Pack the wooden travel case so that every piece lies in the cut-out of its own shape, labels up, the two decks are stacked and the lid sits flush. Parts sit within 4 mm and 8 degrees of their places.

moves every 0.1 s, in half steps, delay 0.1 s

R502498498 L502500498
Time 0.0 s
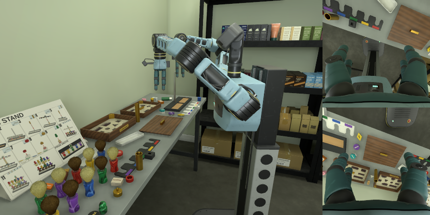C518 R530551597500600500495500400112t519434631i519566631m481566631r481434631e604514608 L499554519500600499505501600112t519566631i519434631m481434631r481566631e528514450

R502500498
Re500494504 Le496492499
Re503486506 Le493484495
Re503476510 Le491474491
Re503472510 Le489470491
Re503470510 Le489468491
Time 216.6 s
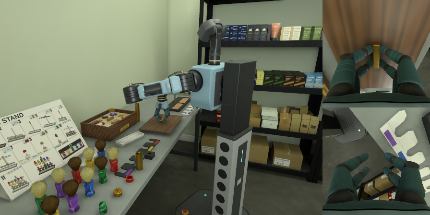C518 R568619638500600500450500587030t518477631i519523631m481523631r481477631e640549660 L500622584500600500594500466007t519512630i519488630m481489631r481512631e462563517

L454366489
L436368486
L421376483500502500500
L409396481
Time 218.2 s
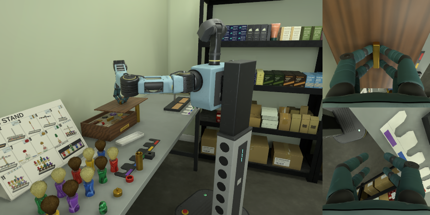C518 R568619638500600500450500587030t518477631i519523631m481523631r481477631e640549660 L435589572501600500592499462007t519511630i519488630m481489631r481512630e462550502

L407518479
L442548487t500473484m500541468
L469572492
L487578496
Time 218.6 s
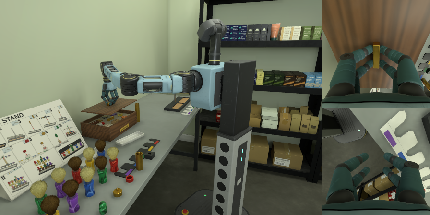C518 R568619638500600500450500587030t518477631i519523631m481523631r481477631e640549660 L418591569501600500592499461007t519511630i519488630m481489631r481512630e461550507

L498568498
L502542498
L504520500
hold
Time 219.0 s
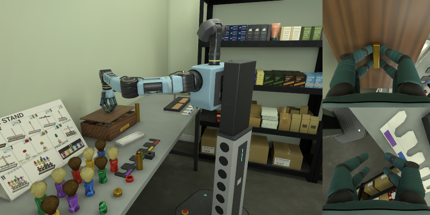C518 R568619638500600500450500587030t518477631i519523631m481523631r481477631e640549660 L416603568500600500592500461007t519511630i519488630m481489631r481512630e462554506

hold
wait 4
L504492500
hold
hold
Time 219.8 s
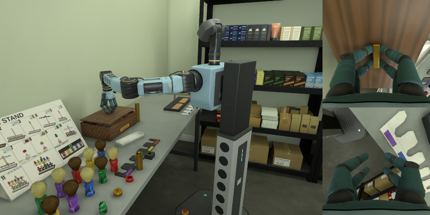C518 R568619638500600500450500587030t518477631i519523631m481523631r481477631e640549660 L416604568500600500592500461007t519511630i519488630m481489631r481512630e462554506

L504494500
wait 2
L502498498500502504500
L498500496501502510500
L497502494
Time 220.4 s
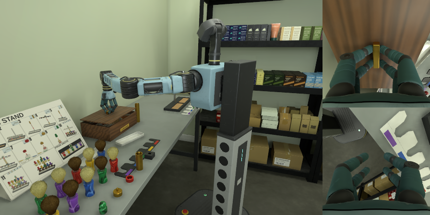C518 R568619638500600500450500587030t518477631i519523631m481523631r481477631e640549660 L416604568499600500592501460007t519511630i519488630m481489631r481512630e462554506

L499504494
L502506498
L504508500
L506506501
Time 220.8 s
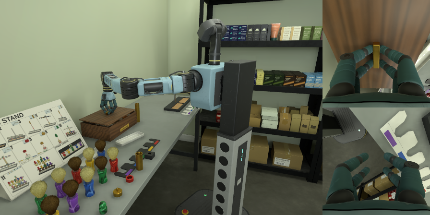C518 R568619638500600500450500587030t518477631i519523631m481523631r481477631e640549660 L416605568496600501592504460007t519511630i519488630m481489631r481512630e462555504

L508502501
L510498501
L512496503
L512496503
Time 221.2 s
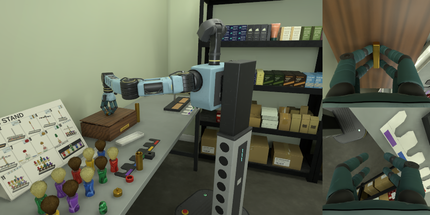C518 R568619638500600500450500587030t518477631i519523631m481523631r481477631e640549660 L417606568496600501592504460007t519511630i519488630m481489631r481512630e462555504

hold
L506500501m500541467r500461471
L504502500500500498500
L500506498500500496500
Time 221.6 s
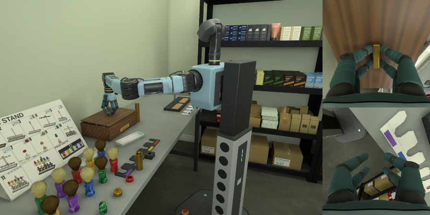C518 R568619638500600500450500587030t518477631i519523631m481523631r481477631e640549660 L417607569496600501592504460007t519511630i519488630m481489631r481512630e462555504

L498506496
L498504496501500496500
L498504496
hold
